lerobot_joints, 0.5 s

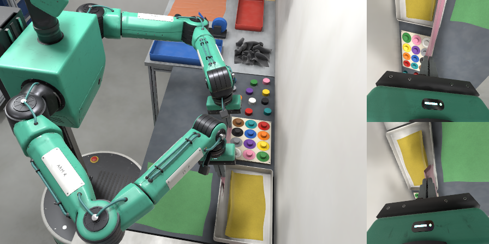R joints 83 43 -78 102 74 -90 -34, 641 -209 172, 24 1 -97, -97 -1 -24, 2. L joints 82 16 -77 90 69 -96 -20, 641 1 171, 23 1 -97, -97 0 -23, 2. Torso joints 605. Base. Camera 637 -818 1092, -13 65 -75, 98 19 0
{"right_j1.pos": 82.7, "right_j2.pos": 43.1, "right_j3.pos": -78.4, "right_j4.pos": 101.6, "right_j5.pos": 74.4, "right_j6.pos": -89.7, "right_j7.pos": -33.6, "right_grip.pos": 2, "left_j1.pos": 81.7, "left_j2.pos": 16.0, "left_j3.pos": -77.2, "left_j4.pos": 89.7, "left_j5.pos": 68.7, "left_j6.pos": -96.3, "left_j7.pos": -19.6, "left_grip.pos": 2, "t1.pos": 605.1, "forward.pos": 0.0, "left.pos": 0.0, "turn_left.pos": 0.0}

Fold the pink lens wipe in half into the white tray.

{"right_j1.pos": 81.9, "right_j2.pos": 44.9, "right_j3.pos": -77.8, "right_j4.pos": 92.0, "right_j5.pos": 70.3, "right_j6.pos": -82.8, "right_j7.pos": -44.3, "right_grip.pos": 0, "left_j1.pos": 82.9, "left_j2.pos": 5.6, "left_j3.pos": -78.7, "left_j4.pos": 73.3, "left_j5.pos": 61.9, "left_j6.pos": -90.3, "left_j7.pos": -24.7, "left_grip.pos": 0, "t1.pos": 606.1, "forward.pos": 0.1, "left.pos": 0.1, "turn_left.pos": 0.0}
